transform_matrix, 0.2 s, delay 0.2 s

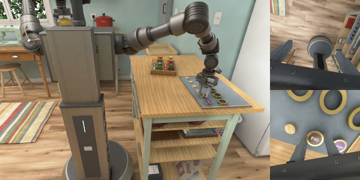R -38 -700 873, 0 0 -100, -81 -59 0, 43. L 535 235 1181, 0 0 -100, 0 -100 0, 110. Base. Camera -893 -234 1390, 87 -5 -49, -6 -100 1
right matrix: 0.591 -0.806 0.001 -0.038 -0.806 -0.591 0.001 -0.700 0.000 -0.001 -1.000 0.873; gripper: 0.043
left matrix: 1.000 0.000 -0.001 0.535 0.000 -1.000 0.000 0.235 -0.001 0.000 -1.000 1.181; gripper: 0.110
base: 0.000 0.000 0.000

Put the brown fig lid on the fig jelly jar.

right matrix: 0.573 -0.819 0.002 0.020 -0.819 -0.573 -0.001 -0.684 0.002 -0.001 -1.000 0.915; gripper: 0.041
left matrix: 1.000 0.000 0.000 0.536 0.000 -1.000 0.000 0.236 0.000 0.000 -1.000 1.181
